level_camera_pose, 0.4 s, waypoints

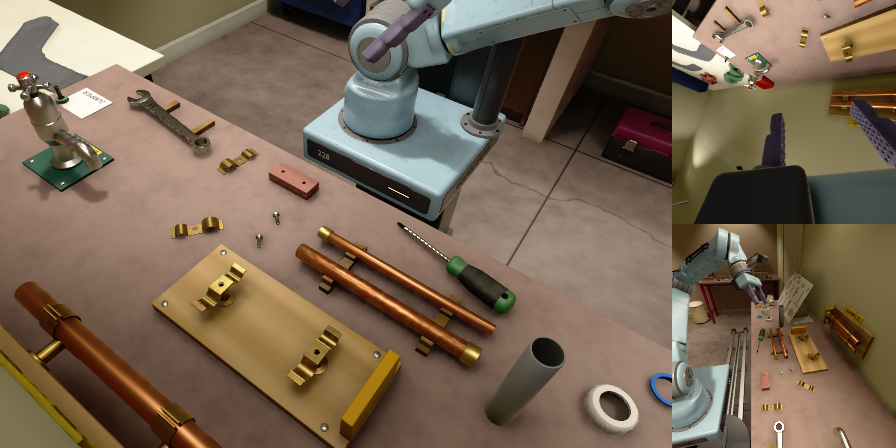R 18 204 500, -66 75 1, 42 38 -83, 66. Camera 530, 2 75 66, 100 -3 0
R504551375434575501542538417066

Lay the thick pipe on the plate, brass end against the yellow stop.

R507563367444583494569543442061
